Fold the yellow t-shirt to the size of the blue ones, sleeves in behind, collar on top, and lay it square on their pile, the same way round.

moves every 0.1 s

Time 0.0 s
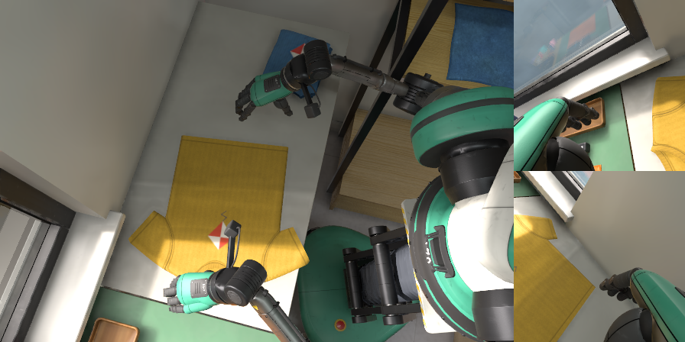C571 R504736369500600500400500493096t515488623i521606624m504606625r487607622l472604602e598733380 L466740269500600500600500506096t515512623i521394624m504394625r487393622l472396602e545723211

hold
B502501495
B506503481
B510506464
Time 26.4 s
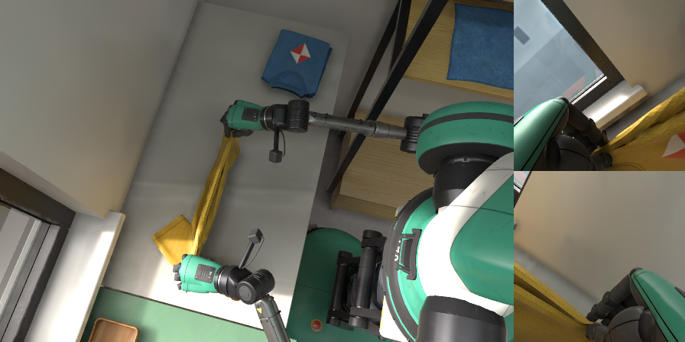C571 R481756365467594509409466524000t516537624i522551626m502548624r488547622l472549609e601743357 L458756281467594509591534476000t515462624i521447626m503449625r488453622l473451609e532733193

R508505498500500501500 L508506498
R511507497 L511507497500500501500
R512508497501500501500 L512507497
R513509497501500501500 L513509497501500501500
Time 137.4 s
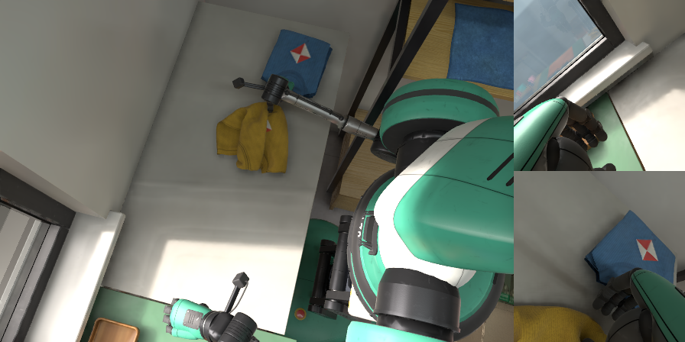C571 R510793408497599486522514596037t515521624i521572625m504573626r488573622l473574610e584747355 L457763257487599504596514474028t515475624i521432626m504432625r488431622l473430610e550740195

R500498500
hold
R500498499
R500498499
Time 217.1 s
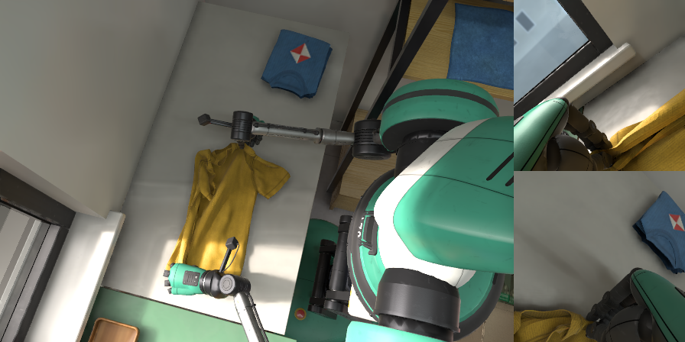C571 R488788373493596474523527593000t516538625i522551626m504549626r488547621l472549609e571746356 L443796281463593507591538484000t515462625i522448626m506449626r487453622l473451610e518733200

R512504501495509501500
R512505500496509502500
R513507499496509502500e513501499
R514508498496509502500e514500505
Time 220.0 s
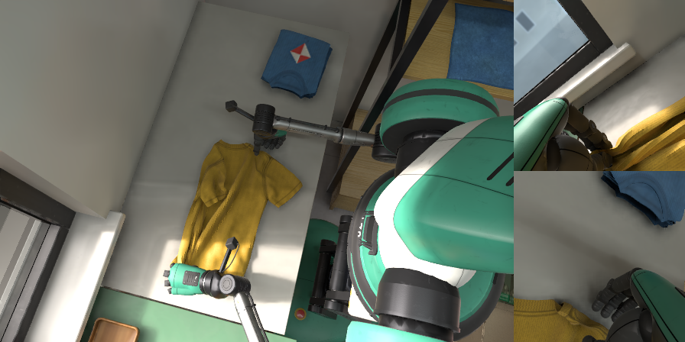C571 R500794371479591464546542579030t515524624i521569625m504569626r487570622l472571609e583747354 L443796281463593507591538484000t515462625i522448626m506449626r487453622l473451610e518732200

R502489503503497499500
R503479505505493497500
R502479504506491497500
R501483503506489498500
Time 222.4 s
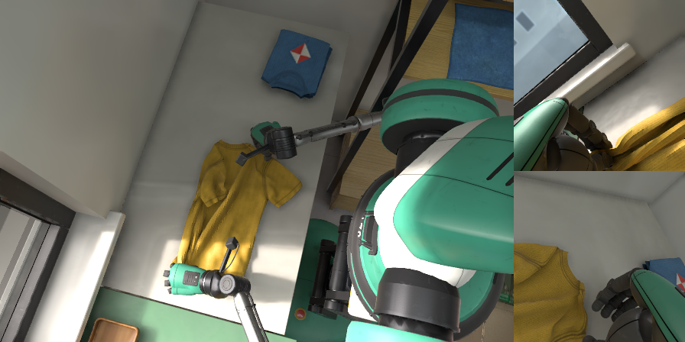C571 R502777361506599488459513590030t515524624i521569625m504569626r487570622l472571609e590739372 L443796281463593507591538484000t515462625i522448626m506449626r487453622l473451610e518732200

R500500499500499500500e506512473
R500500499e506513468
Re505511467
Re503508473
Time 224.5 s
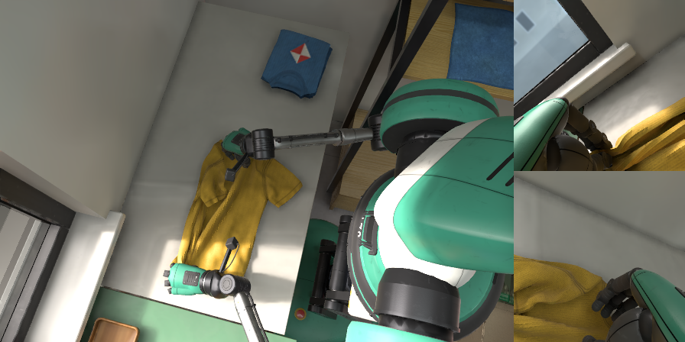C571 R484780355511599492424513564030t515524624i521569625m504569626r487570622l472571609e581745361 L443796281463593507591538484000t515462625i522448626m506449626r487453622l473451610e518733200

R486504494500486500500
R487505494500486502500
R488506494500486503500
R489506493501487504500
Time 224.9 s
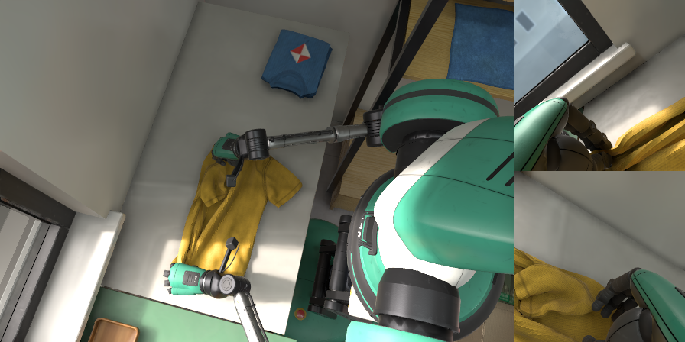C571 R478782353510599495412511546030t515524624i521569625m504569626r487570622l472571609e578744364 L443796281463593507591538484000t515462625i522448626m506449626r487453622l473451610e518733200

R491506493501488505500
R492508493501488506500
R493510494502489506500
R494511495502490506500
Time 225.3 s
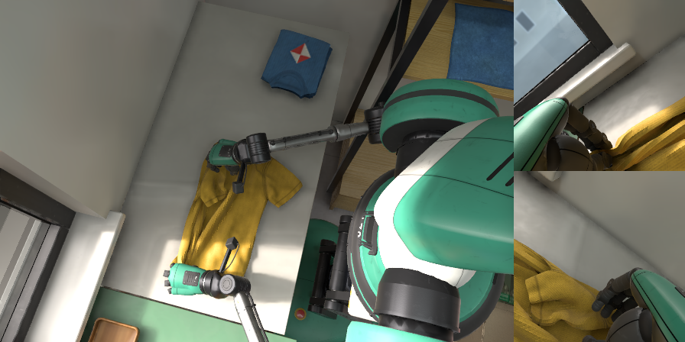C571 R475786350503600499405503530030t515524624i521569625m504569626r487570622l472571609e579743366 L443796281463593507591538484000t515462625i522448626m506449626r487453622l473451610e518733200

R495511496502490505500
R497511497501491505500
R499513498501492506500
R501516499501495506500
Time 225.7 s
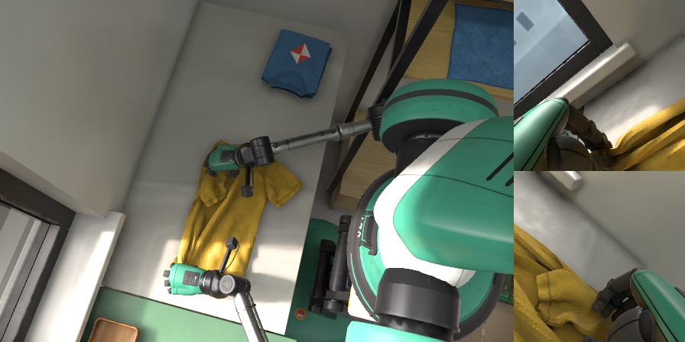C571 R473792349495600501402495517030t515524624i521569625m504569626r487570622l472571609e581742368 L443796281463593507591538484000t515462625i522448626m506449626r487453622l473451610e518732200

R502517499501499507500
R501510499
hold
R499500500
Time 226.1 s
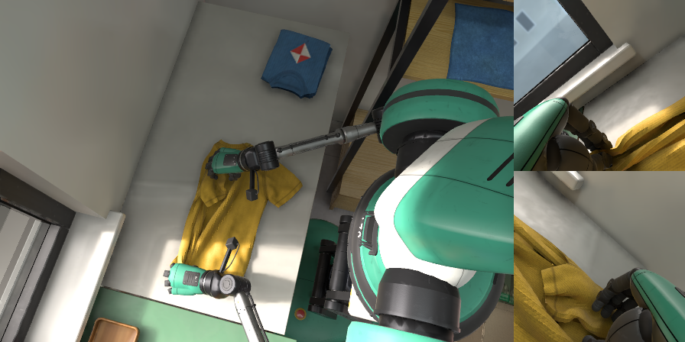C571 R473796348490599502402490517030t515524624i521569625m504569626r487570622l472571609e584743367 L443796281463593507591538484000t515462625i522448626m506449626r487453622l473451610e518732200

hold
hold
hold
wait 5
R500501500t500501500i500499500m500497499r500498500l500498500
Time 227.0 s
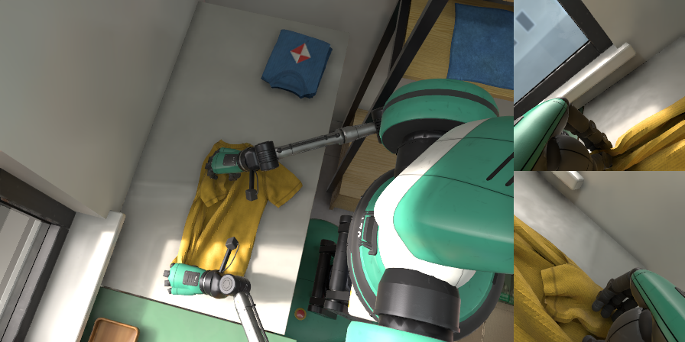C571 R473796348490599502402490518030t515524624i521569625m504569626r487570622l472571609e584743367 L443796281463593507591538484000t515462625i522448626m506449626r487453622l473451610e518732200

R499502500t500505500i500496500m500494499r500494500l500495500
R498502501i500496500m500495500l500495500
R498502501t500504500i500496500m500496500r500494500l500495500
Rt500504500i500496500m500496500r500494500l500494500
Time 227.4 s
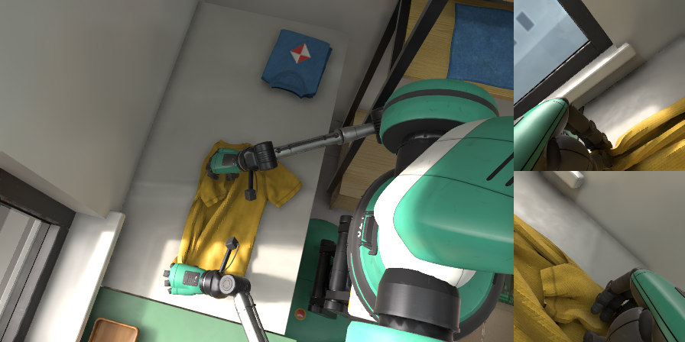C571 R472797349490599502402490518020t515529624i521564625m504563625r487563622l472565609e584743367 L443796281463593507591538484000t515462625i522448626m506449626r487453622l473451610e518733200

Rt500504500i500496500m500495500r500494500l501494500
Rt500504500i500495500m500495500r500494500l501494500
Rt500504500i500495500m500495500r500494500l500494500
Rt500504500i500495500m500495500r500494500l500495500
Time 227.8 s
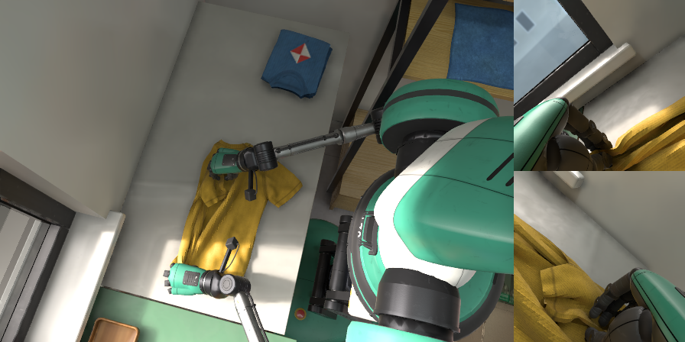C571 R472797349490599502402490518008t515534624i521558625m504557625r487555622l472557609e584743366 L443796281463593507591538484000t515462625i522448626m506449626r487453622l473451610e518733200

Rt500504500i500495500m500495500r500494499l500495500
Rt500504500i500495500m500495500r500494499l500494500
Rt500504500i500495500m500495500r500495500l500494500
Rt500505500i500494500m500495500
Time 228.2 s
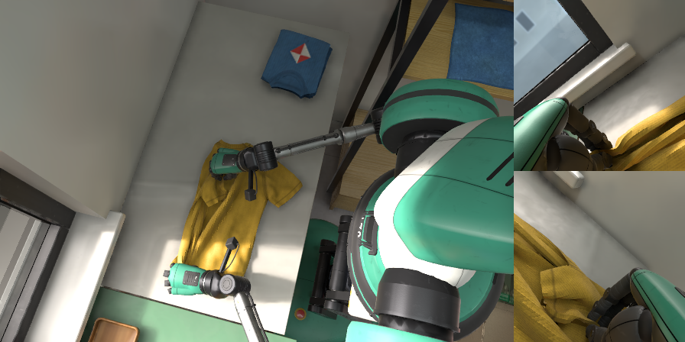C571 R472797348490599502402490518000t515537625i521554626m504551626r487548622l472550610e584743366 L443796281463593507591538484000t515462625i522448626m506449626r487453622l473451610e518733200

Rt500506500i500494499m500495500
Ri500493498
Rt502522492i499488495m501492496
Rt504539480i498479490m502487492
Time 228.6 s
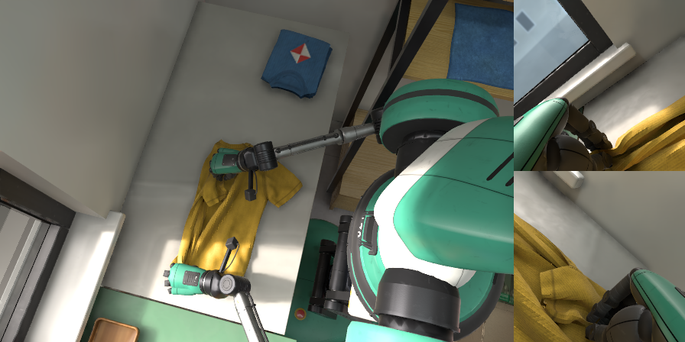C571 R472797348490599502402490518000t515538626i521552626m503550627r487547622l472549609e584743366 L443796281463593507591538484000t515462625i522448626m506449626r487453622l473451610e518733200

Rt507550469i497472485m502483490
Rt507547470
Ri497471485
hold
hold
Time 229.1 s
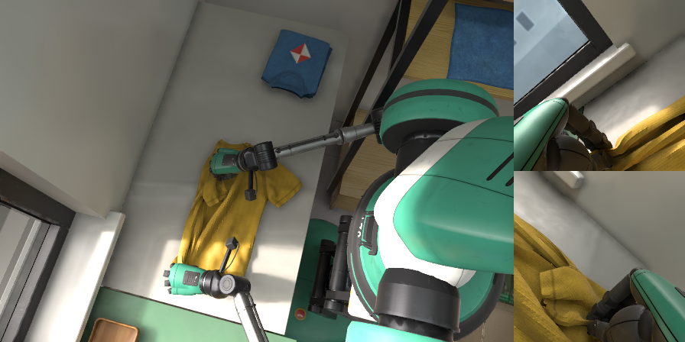C571 R472797349490599502402490518000t515541625i522552626m504549626r487547622l472549609e584743366 L443796281463593507591538484000t515462625i522448626m506449626r487453622l473451610e518733200

hold
R499493501 L499497500499500499500
R498485503500500499500 L498494500499500497500
R496480505500500498500e493495510 L497493500500501497500
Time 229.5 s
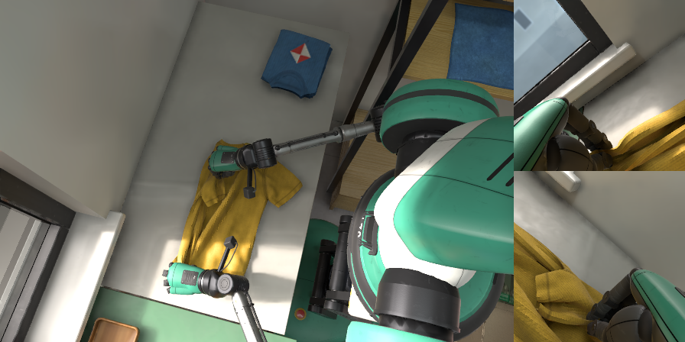C571 R472793349491600502402491518000t515542625i522552626m504549626r487547622l472549609e583743367 L443795281466594506592535483000t515462625i522448626m506449626r487453622l473451610e517732200

R494479505500500498500 L496493500500501497500
R492479505500500498500 L495492500499501496500
R491479506499500497500 L494492500499501496500
R489481508499500497500 L493492501499501496500
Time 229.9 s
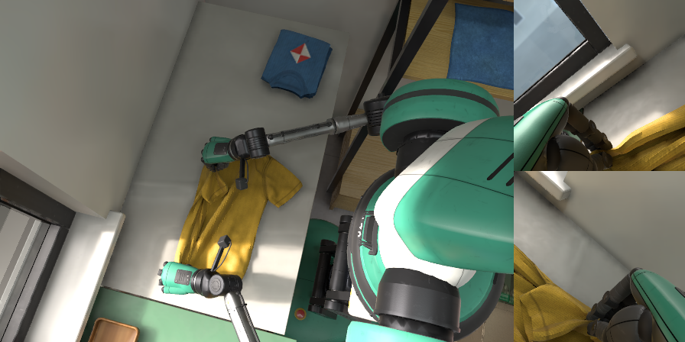C571 R468784352494600501402494518000t515542625i522552626m504549626r487547622l472549609e578741371 L441792281471595506594530481000t515462625i522448626m506449626r487453622l473451610e515730199

R488485508499500497500 L493493501499501495500
R487489509499501497500 L493495501499501494500
R485491509499501497500 L492495501499502494500
R482493509499502496500 L491495502499502494500
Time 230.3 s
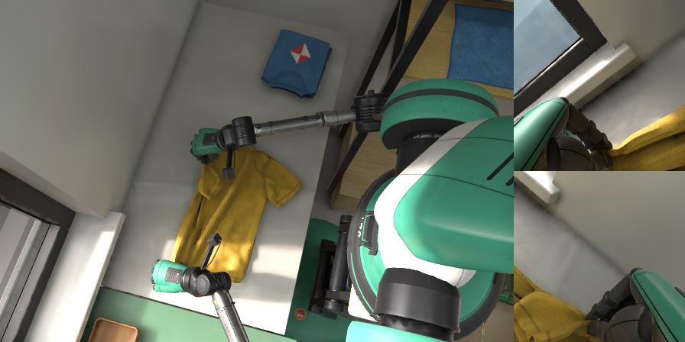C571 R462779356499600500402499519000t515542625i522552626m504549626r487547622l472549609e571740372 L438789282479598505595521479000t515463625i522448626m506449626r487453622l473451610e511727200

R480494509499502495500 L489496502499501493500
R478495510499502496500 L488497502498501493500
R477496511499503496500 L489497503498502493500
R476497510499502496500 L489497503499501494500
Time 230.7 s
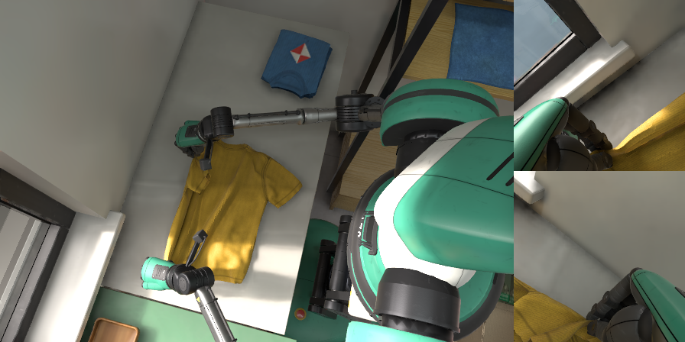C571 R453777361507600498403507523000t515542625i522552626m504549626r487547622l472549609e559737371 L433788283490599502597511476000t515463625i522448626m506449626r487453622l473451610e506725204

R475497509499502496500 L489497503499501494500
R476497508500502497500 L489498502499501495500
R478498508500502497500 L489499502499501495500
R480499508499502498500 L490499503499501496500
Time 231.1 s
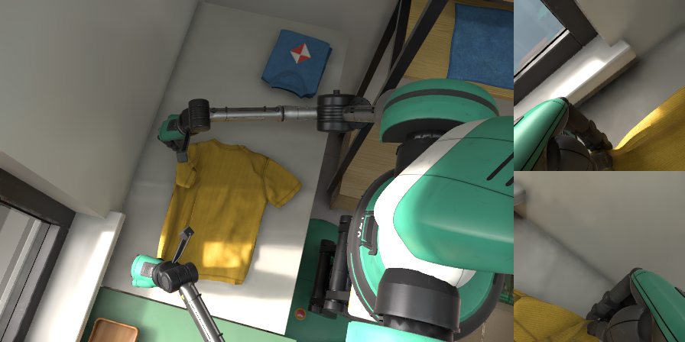C571 R443777364512599497404513525000t515542624i522552626m504549626r487547622l472549609e547733369 L429788284498600501597503475000t515463625i522448626m506449626r487453622l473451610e502723208

R482499507499501498500 L491498502499501497500
R490499504
L499499501500500499500
hold
